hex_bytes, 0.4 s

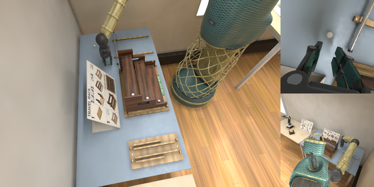R -267 982 856, 0 100 0, 99 0 17, 36. Base. Camera 1059, 0 87 49, 100 0 0

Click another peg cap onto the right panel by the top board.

92E7D2900800800800AE9800800800
